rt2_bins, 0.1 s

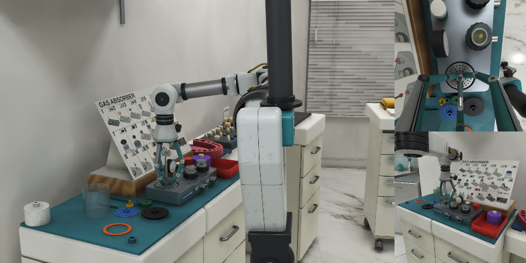R 391 -533 71, 0 0 -100, -66 75 0, 14, tips 0 -14 199, 12 7 200, -11 7 199. Base. Camera -52 1100 665, 19 -95 -24, -98 -20 -1

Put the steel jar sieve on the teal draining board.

0 128 128 141 128 128 128 255 128 128 128 129 127 128 128 128 128 128 128 128
